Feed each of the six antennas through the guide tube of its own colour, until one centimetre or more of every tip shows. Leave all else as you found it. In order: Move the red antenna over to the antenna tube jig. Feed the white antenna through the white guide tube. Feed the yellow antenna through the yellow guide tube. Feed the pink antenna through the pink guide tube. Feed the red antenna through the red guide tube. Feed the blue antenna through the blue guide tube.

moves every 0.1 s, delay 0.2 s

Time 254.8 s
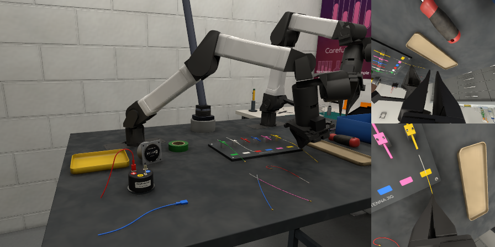C512 R583557426523596517594473519000 L621537442465588467578507437013

hold
R499500503
R497500506
hold
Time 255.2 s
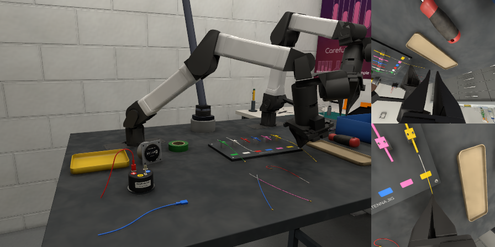C512 R583556427523596517594473519000 L621537442465588467578507437013

R499500502
hold
hold
R499499503
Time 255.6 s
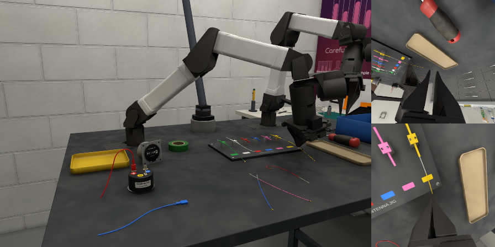C512 R582557428523596517594473519000 L621537442465588467578507437013

R499499506499501500500
R498499510498500500500
R497499513497500499500
R495498515497500499500
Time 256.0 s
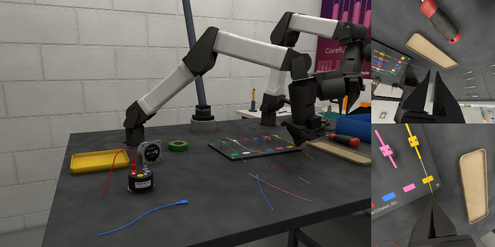C512 R582557430524596517594473519000 L621537442465588467578507437013

R495499516497501499500
R495499516497500500500
R495499516497500500500
R494499515497500500500
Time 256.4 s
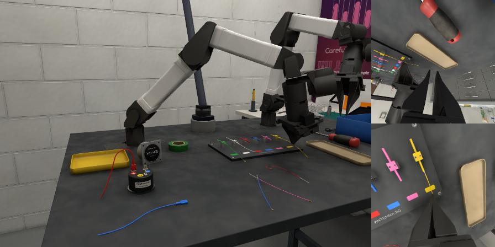C512 R580556435525596513594473520000 L621537442465588467578507437013

R494499515497500499500
R495500513497500499500
R496500509
R498500505
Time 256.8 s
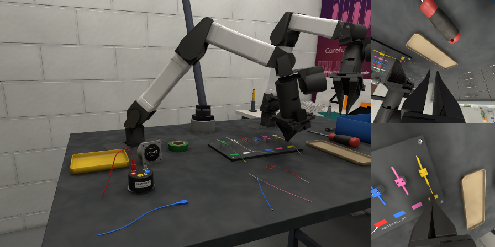C512 R578556441525596510594473522000 L621537442465588467578507437013

hold
hold
hold
hold
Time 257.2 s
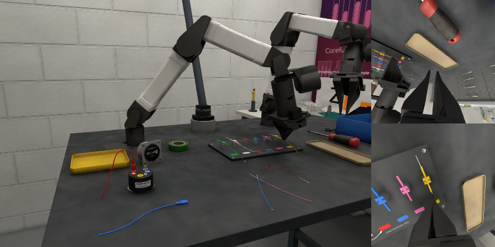C512 R578556443525596509594473522000 L621537442465588467578507437013

hold
R500499500499501500510
R500499500499501500509
hold
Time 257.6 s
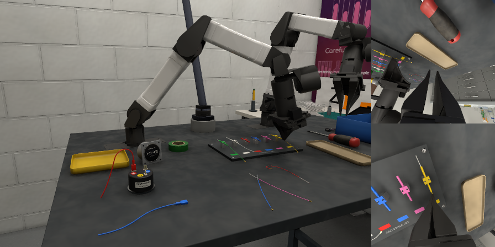C512 R578556443525596509594473522000 L621537442465588467578507437013

hold
hold
hold
hold
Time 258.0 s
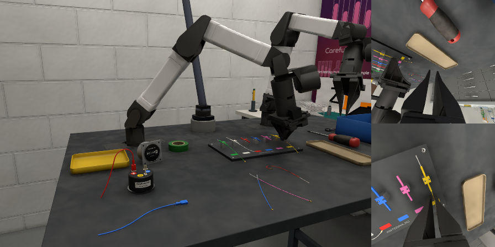C512 R577556443525596508594474522008 L621537442465588467578507437013

hold
hold
R500497498500500500505
R500495495500500500504
